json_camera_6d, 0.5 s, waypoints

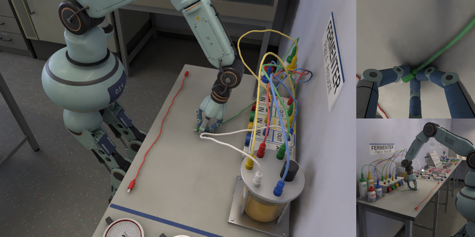R 92 39 1038, -28 70 65, 53 68 -51, 8, tips 0 -19 145, 5 5 142, -9 4 143. Base. Camera 756, -1 -72 -69
{"arm": {"position": [0.092, 0.039, 1.038], "rotation": [0.803, -0.203, 0.560, 0.527, 0.680, -0.510], "gripper": 0.008, "thumb": [0.000, -0.019, 0.145], "index": [0.005, 0.005, 0.142], "middle": [-0.009, 0.004, 0.143]}, "base": [0.000, 0.000, 0.000]}

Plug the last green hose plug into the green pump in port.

{"arm": {"position": [0.091, 0.015, 1.014], "rotation": [0.807, -0.205, 0.554, 0.529, 0.667, -0.525], "gripper": 0.014, "thumb": [0.000, 0.004, 0.132], "index": [-0.014, -0.008, 0.125], "middle": [0.016, -0.009, 0.125]}, "base": [0.000, 0.000, 0.000]}
